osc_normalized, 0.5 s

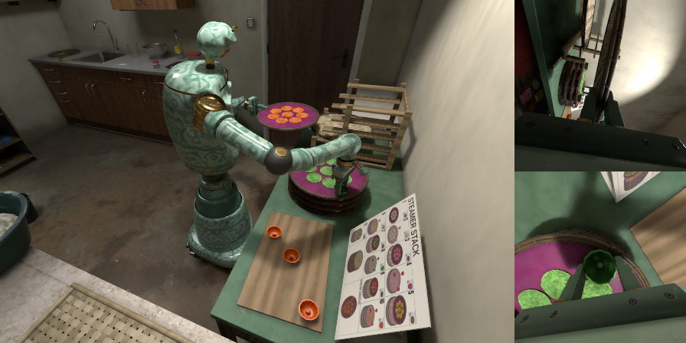R 573 -351 136, 4 -5 -100, -73 -69 1, 49. L 330 334 193, 73 -68 3, -3 2 100, 14. Base. Camera 193 -1078 837, 4 78 -62, 100 -8 -4

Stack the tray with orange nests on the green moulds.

[0.002, 0.001, 0.005, -0.014, 0.005, -0.002, -0.27, -0.005, -0.010, -0.003, 0.001, -0.001, -0.007, 1.00, 0.000, 0.000, 0.000]
